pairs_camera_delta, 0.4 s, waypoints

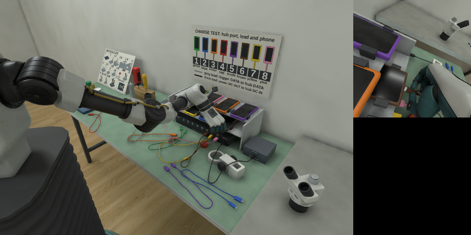R 204 69 1031, 19 75 63, 62 41 -67, 0, tips 14 35 107, 19 56 108, 7 45 63, -11 44 55, -22 42 51. Base. Camera 1442, -4 -85 -52

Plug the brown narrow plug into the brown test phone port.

position x=-7 y=+5 z=-5 rotation rx=-0.6 ry=+0.4 rz=-0.7 thumb thumb_x=+6 thumb_y=+13 thumb_z=-9 index index_x=+2 index_y=-9 index_z=-5 middle middle_x=+0 middle_y=+0 middle_z=+0 ring ring_x=+0 ring_y=+0 ring_z=+0 little little_x=+0 little_y=+0 little_z=+0 | base forward=+0 left=+0 turn_left=+0.0
